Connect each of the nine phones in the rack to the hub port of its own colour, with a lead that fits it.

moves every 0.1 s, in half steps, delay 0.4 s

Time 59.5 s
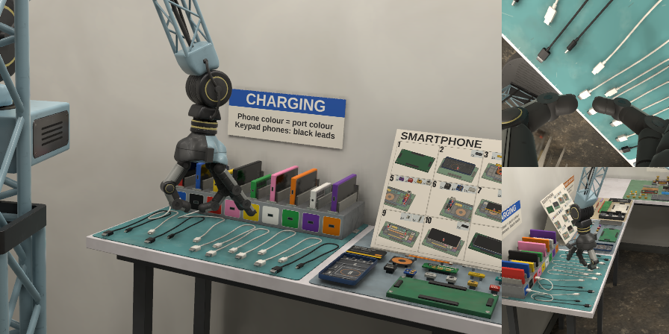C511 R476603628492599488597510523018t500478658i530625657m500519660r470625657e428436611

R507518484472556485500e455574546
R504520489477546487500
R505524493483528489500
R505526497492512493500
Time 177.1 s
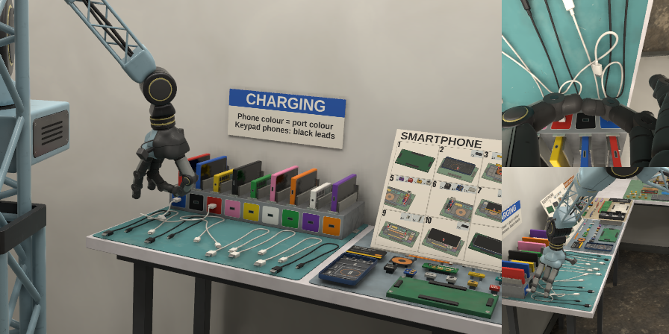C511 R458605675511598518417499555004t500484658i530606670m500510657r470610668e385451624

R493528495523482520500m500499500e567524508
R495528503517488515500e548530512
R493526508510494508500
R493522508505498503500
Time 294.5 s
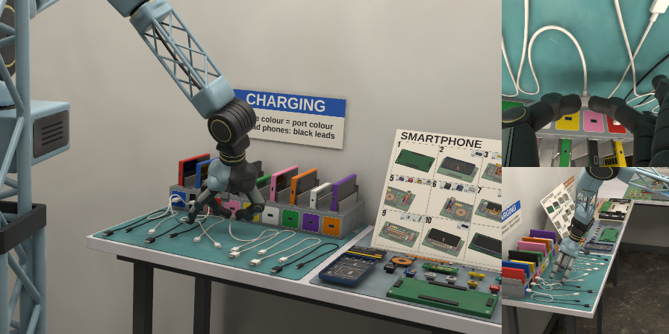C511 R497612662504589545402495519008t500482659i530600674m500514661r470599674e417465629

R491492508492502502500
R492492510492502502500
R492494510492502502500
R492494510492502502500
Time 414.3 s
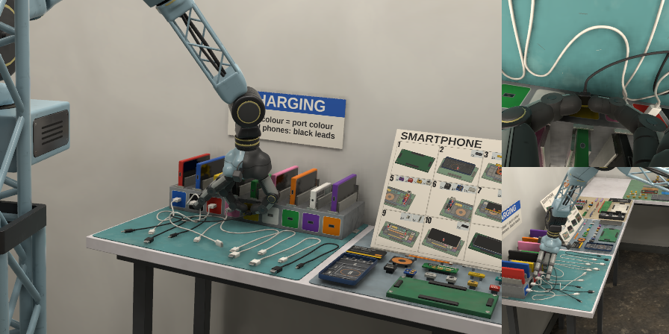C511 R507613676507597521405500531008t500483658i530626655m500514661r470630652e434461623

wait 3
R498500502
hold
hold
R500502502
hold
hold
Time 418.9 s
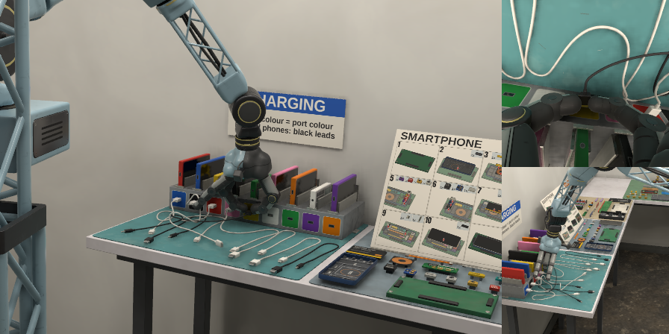C511 R507613676506598520405500530008t500482658i530626655m500514661r470630652e433462624

R500500502505502497500
R500500502505502497500r500496504
R502500502505500497500r500493506
R502500502506500499500r500491508
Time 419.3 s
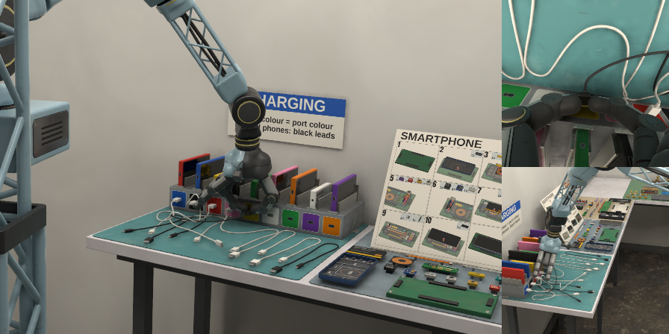C511 R507613676507597522405500531008t500482658i530626655m500514661r470629652e435460622

R500500502502502500500r500491508
R501500504496502501500r500494505
R501498504493502504500r500497503
R501498504493502504500
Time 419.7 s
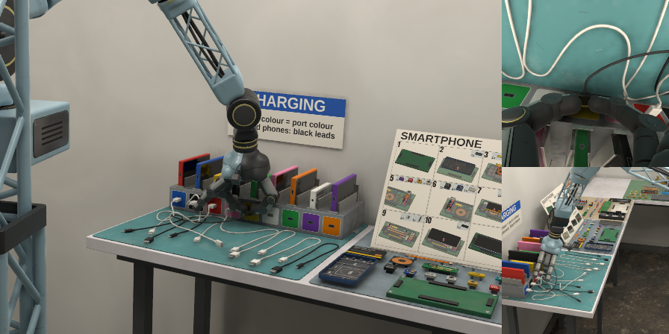C511 R507613676509596526405501531008t500483658i530626655m500514661r470627655e437458621

R503500505494502501500
R503500505494502501500
R503498505495502503500
R503500504494500501500
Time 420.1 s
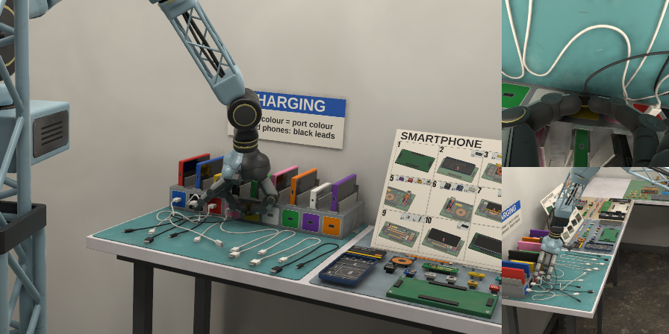C511 R507613676508597524405500531008t500482658i530626655m500514661r470623658e435460622

R501500504498504500500
R501500504504506497500
Rr500506494
hold
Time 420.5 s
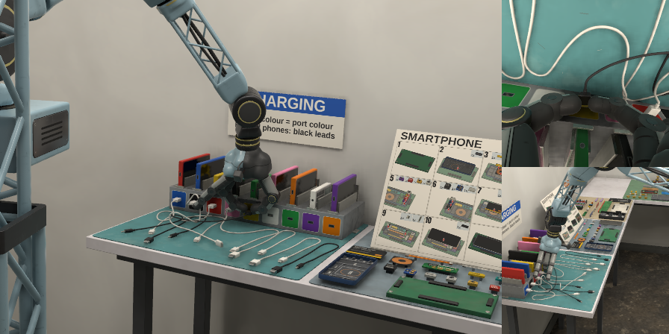C511 R507613676505598520405499530008t500482658i530626655m500514661r470623658e433462624

Rr500505495
Rr500501499
hold
R503500504502502500500
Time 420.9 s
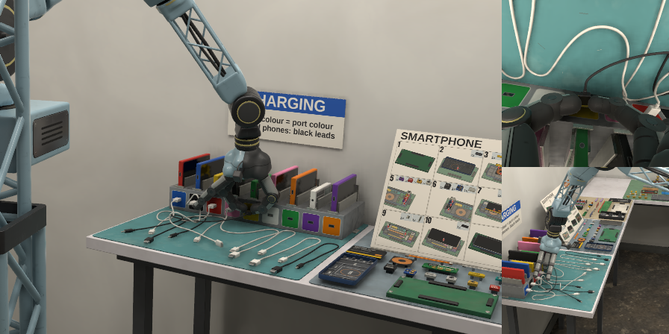C511 R507613676507597522405500530008t500483658i530626655m500514661r470624658e434461623

R502502502506502499500
R502502502507502496500
R502502502507502496500
R501502504507502496500r500498502e525484484
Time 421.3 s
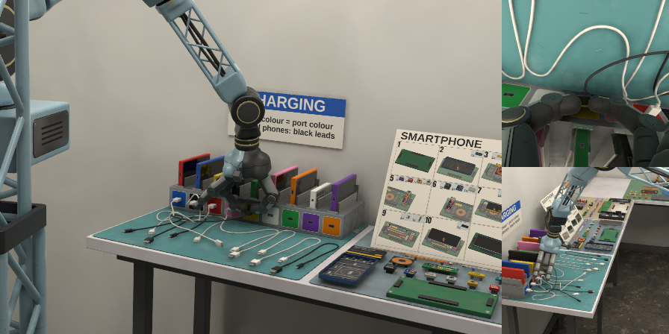C511 R507613676507597522405500531008t500483658i530626655m500514661r470628654e434461623

R501500504505502497500r500497503
R503500504500502500500r500496504
R503500504496500503500r500495505
R501498504493500504500r500495504
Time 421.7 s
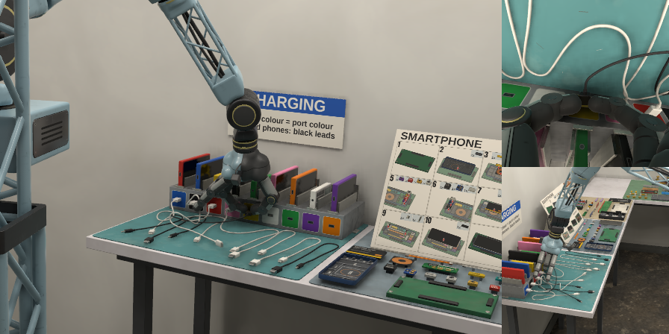C511 R507614676510596526405501531008t500482658i530626655m500514661r470628654e437459621

R501498506493500504500r500500499
R501498506493500504500
R501498506493502504500
R501500504498502500500
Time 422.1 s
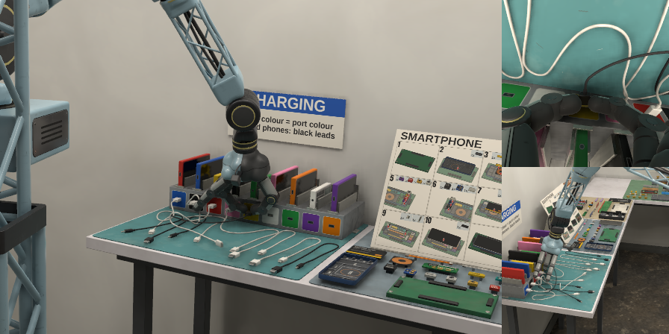C511 R507613676509596525405500531008t500482658i530626655m500514661r470625656e437458621

R501502504505502497500r500496504
R501502504507504496500r500494506
R503502504507504496500
R503502504507502496500r500494506
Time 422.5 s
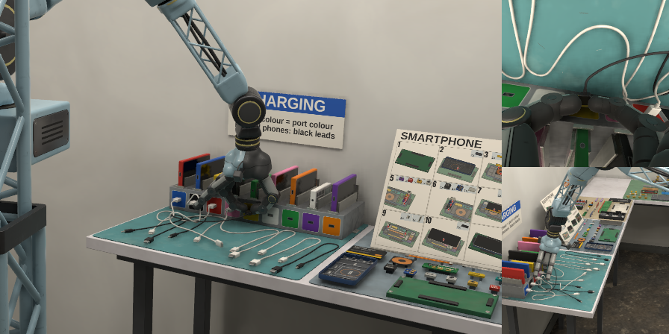C511 R507613676507597521405500530008t500482658i530626655m500514661r470626655e435461623

R502502502505502497500
R503500504500502500500r500497503
R501500504494502501500
R501500504493502504500
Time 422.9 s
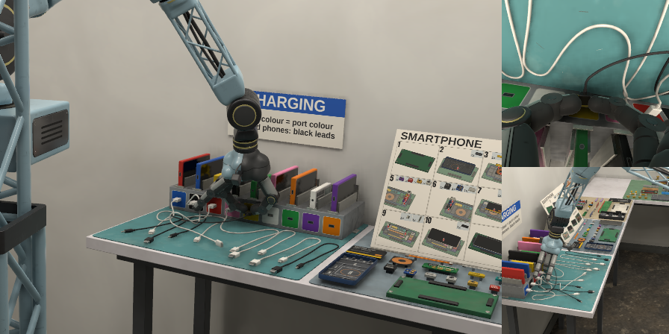C511 R507614676509596527405501531008t500483658i530626655m500514661r470624657e439457620

R501498504493504504500
R501498506493502504500
R501498506492502502500r500506494
R501500506498504500500
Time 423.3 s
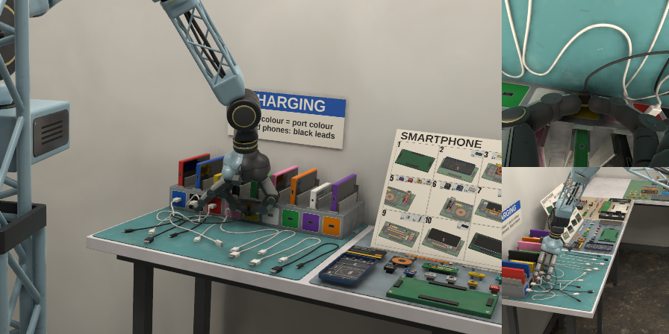C511 R507613676508596526405500530008t500482658i530626655m500514661r470623658e438459621

R503502504504504497500r500506494
R503502504507504496500r500506494
R502502502507504496500r500506494
R500500502507502496500
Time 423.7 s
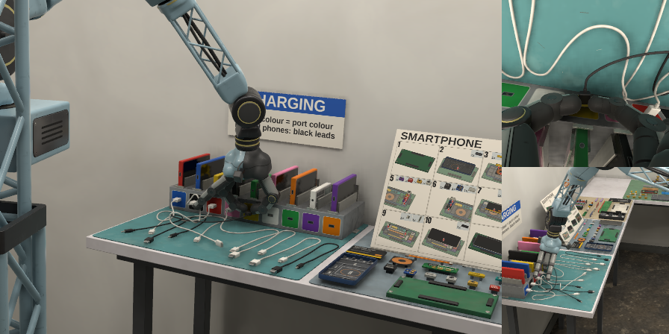C511 R507613676507597522405500530008t500482658i530626655m500514661r470625657e435461623

R500500502505502497500
R500500502502502500500r500495505
R500498502496500503500r500494506
R500498502493500504500r500493507
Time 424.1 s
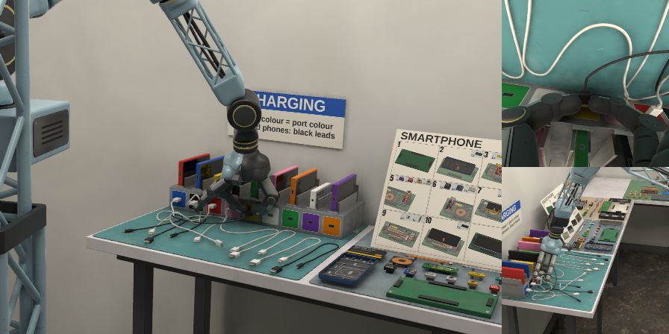C511 R507614676509596526405501531008t500482658i530626655m500514661r470630652e437459621

R501498504491500504500r500492507
R501498504491500504500
R501498504493502504500r500495504
R503500504498504500500
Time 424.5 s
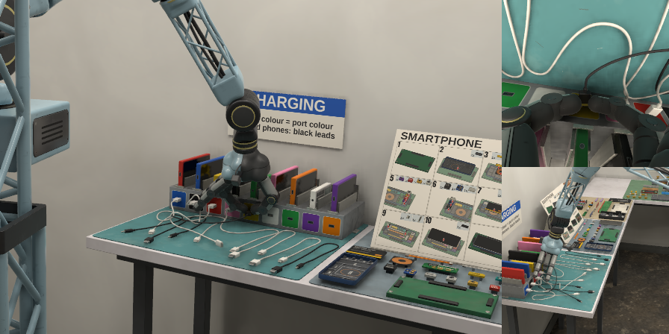C511 R507613676509596526405500531008t500482658i530626655m500514661r470628653e437459621

R503500504502504498500
hold
hold
R499500496
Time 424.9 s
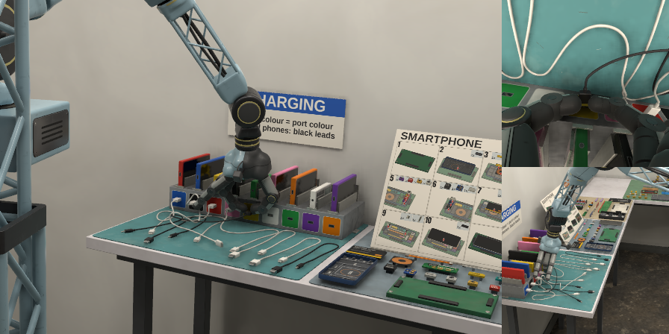C511 R507613676507597522405500530008t500482658i530626655m500514661r470625656e434461623

R496498489
R492494479
R486490470500502500500r500503498
R479484457e507458476
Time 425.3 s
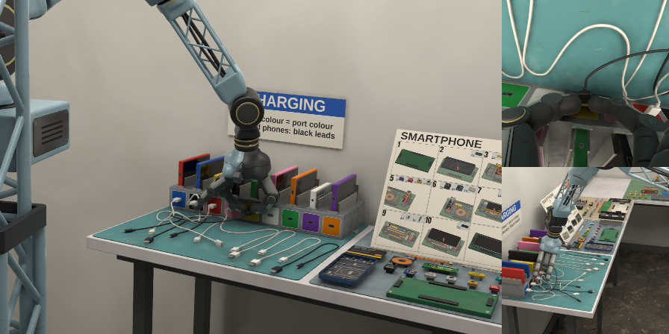C511 R507613676507597523405500531008t500482658i530626655m500514661r470625656e435460622

R472480447
R468478443502506502500
R464482446507512503500
R472488457511520506500
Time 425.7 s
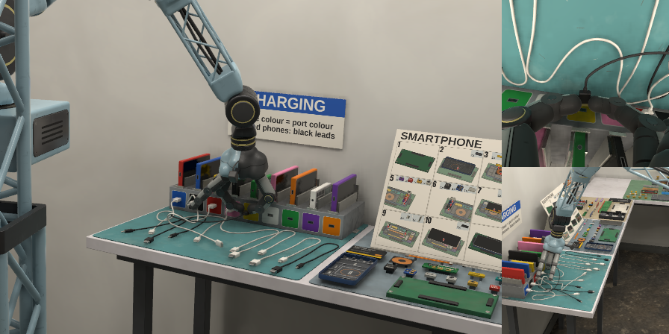C511 R503611670508597523405500532008t500482658i530626655m500514661r470626656e435454619

R483492469514528509500
R487496476517530511500
R485498479515530511500
R485498479513530514500e515490485
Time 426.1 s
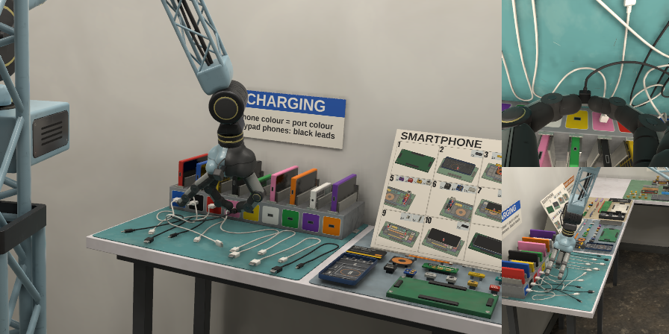C511 R497608660508596526407498538008t500482658i530626655m500514661r470627655e438445613

R484500481515532515500
R484500481516538517500
R487498478516544519500
R487498478515546521500
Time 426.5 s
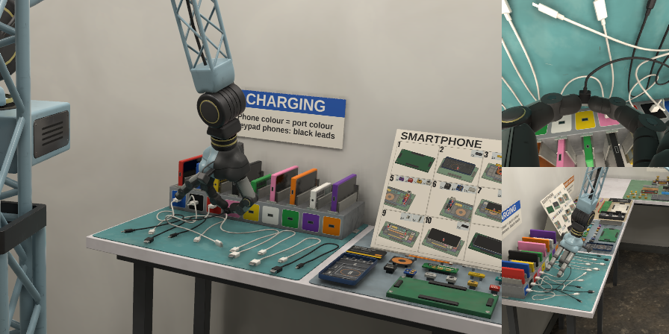C511 R494607654508593536421484559008t500482658i530626655m500514661r470627655e450437602

R484500481513548522500
R486500481509548525500
R484500483507546525500
R486500482503546526500
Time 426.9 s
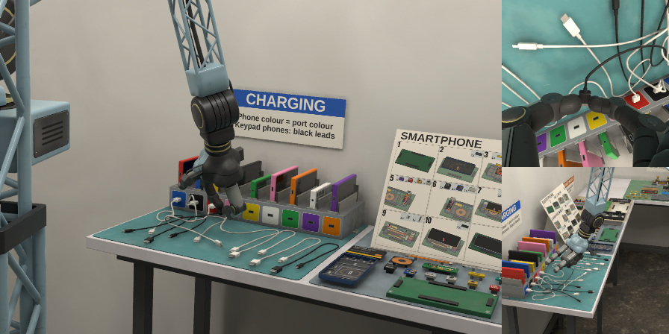C511 R491607650508590543442469575008t500482658i530626655m500514661r470627655e449437602

R485500485501548524500
R486500484499550525500
R487502486495548524500
R487500488492548522500
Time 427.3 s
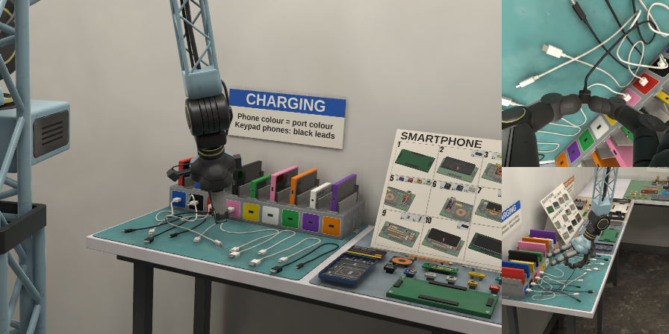C511 R487607647509588546479456587008t500482658i530626655m500514661r470627655e453435598

R487500488490550521500
R486500491486550521500
R488502490483548518500
R490502490481548516500
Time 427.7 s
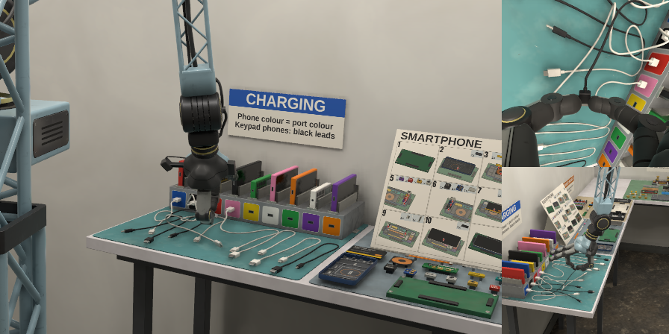C511 R484607643509591540525459587008t500482658i530626655m500514661r470627655e458433592

R486504493480550512500
R488504492478550511500
R490506492473550508500
R492506493472548504500
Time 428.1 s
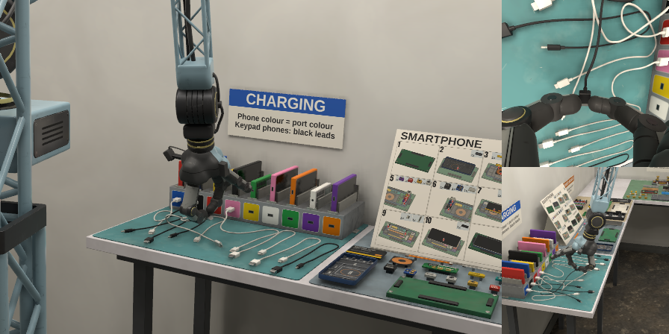C511 R482608640509596526561474575008t500482658i530626655m500514661r470627655e459432590

R491506496472546502500
R491508496469546498500
R493510497469542496500
R494512499472536494500
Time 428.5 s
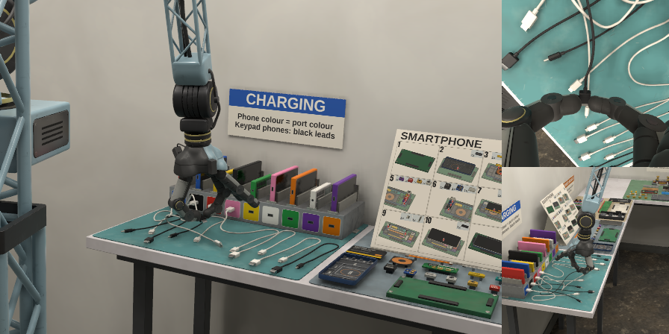C511 R480609638508600505587490549008t500482658i530626655m500514661r470627655e452433597

R496512499478526494500
R498512498487514497500
R500512498493506497500
hold
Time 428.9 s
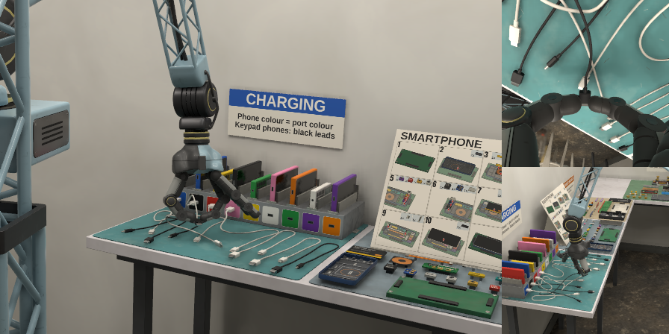C511 R478611637507598481598497520008t500482658i530626655m500514661r470627655e442440608

R500502500
hold
hold
hold
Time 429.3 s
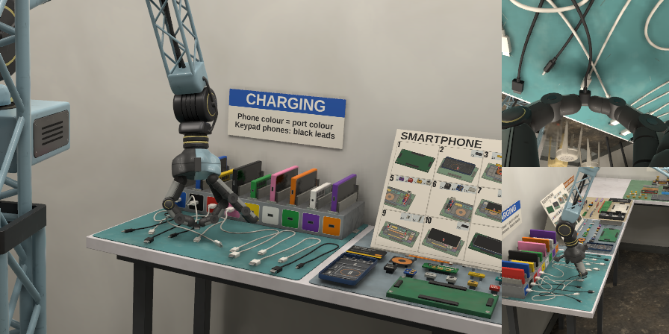C511 R477613637507596474599496513008t500482658i530626655m500514661r470627655e439444612

hold
hold
hold
hold
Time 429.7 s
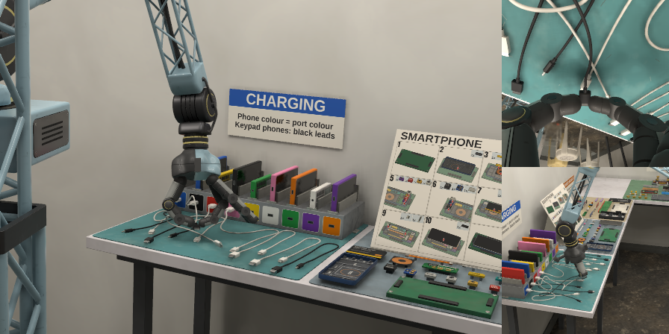C511 R477613637508596474599496513008t500482658i530626655m500514661r470627655e439444613

hold
hold
hold
hold
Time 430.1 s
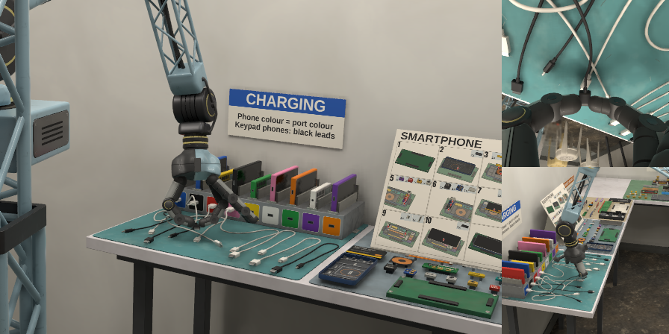C511 R477613637508596474599496513008t500482658i530626655m500514661r470627655e439444613

hold
R502504500
R502510502500502500500
R502516502500502498500
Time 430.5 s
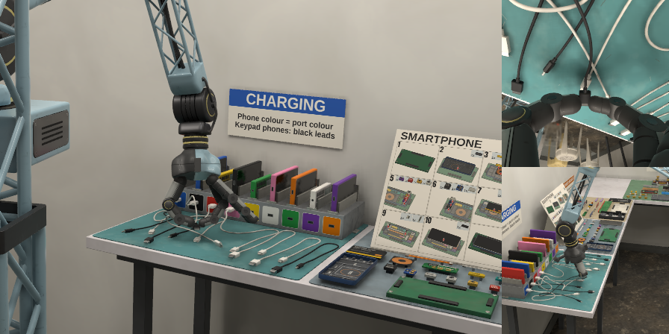C511 R477613637508596474599496513008t500482658i530626655m500514661r470627655e439444613

R502518502500502498500
R500516502
R500514500
R500512500
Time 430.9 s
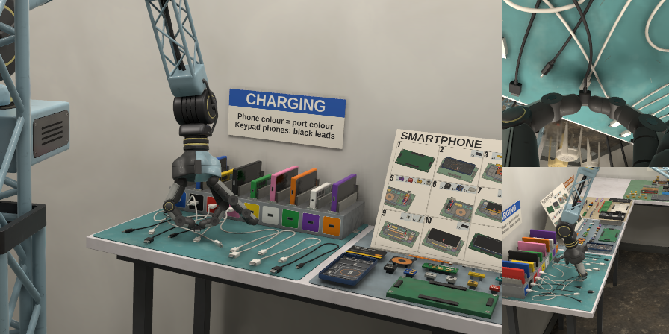C511 R478615637508596474599495512008t500482658i530626655m500514661r470627655e439446614

R500508500
R500504500
hold
hold
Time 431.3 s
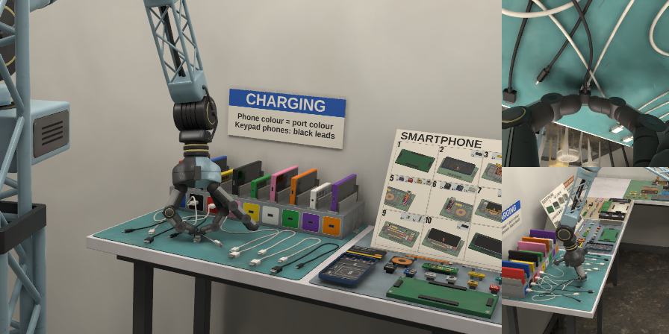C511 R478618637508596474599495512008t500482658i530626655m500514661r470627655e439449615

Rt500505497m500491495
R500502500t500500501m500499500
Rt500499500m500501500
R500502500
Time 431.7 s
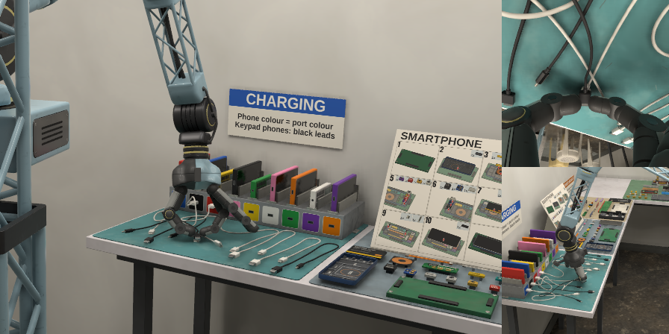C511 R478619637508596474599495512008t500483658i530626655m500514661r470627655e439449615

Rt500498500m500502500
Rt500498500m500502500
Rt500495500m500506500
Rt500495500i500499501r500499501
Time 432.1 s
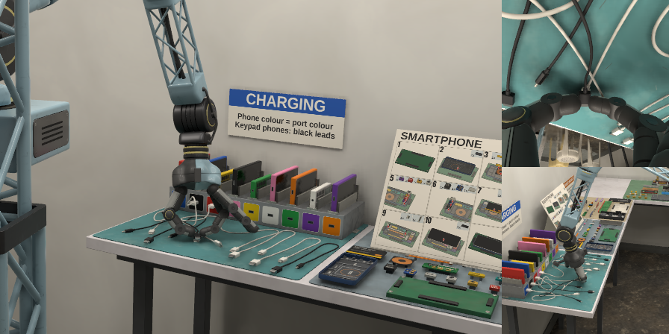C511 R478619637508596474599495512009t500482658i530626655m500514661r470627655e439449615

Rt500497499m500504499
hold
Ri500499501r500499501
hold
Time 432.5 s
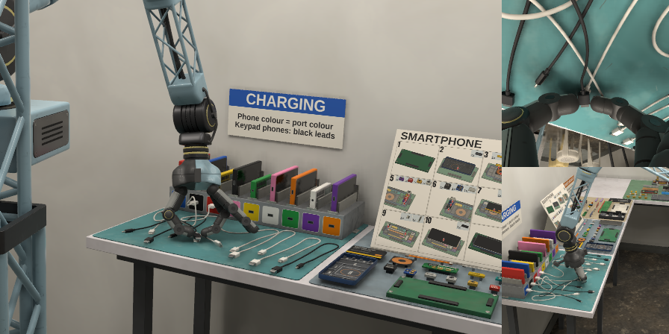C511 R478619637508596474599495512016t500479658i530626655m500518661r470627655e439450615

hold
hold
hold
hold
